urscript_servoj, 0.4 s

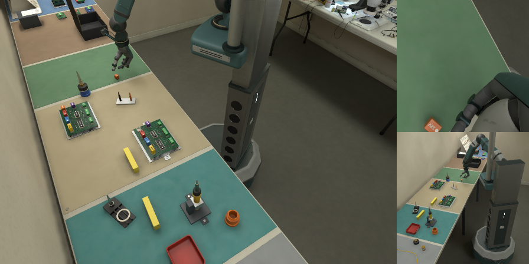R joints -34 50 101 29 132, 484 305 54, 9 60 -80, -11 -79 -60, 18, tips 19 5 124, 20 37 110, 6 40 64. Torso joints 756. Base. Camera -426 1075 849, 33 -57 -75, -86 -51 1
servoj([-0.5956, 0.8664, 1.7680, 0.5066, 2.3108])
rq_move(207)
set_thumb([0.019, 0.005, 0.124])
set_index([0.020, 0.037, 0.110])
set_middle([0.006, 0.040, 0.064])
set_torso([0.756])
set_base([0.000, 0.000, 0.0000])

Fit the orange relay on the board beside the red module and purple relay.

servoj([-0.5869, 0.9086, 1.7315, 0.5012, 2.3020])
set_base([0.000, 0.000, -0.0001])
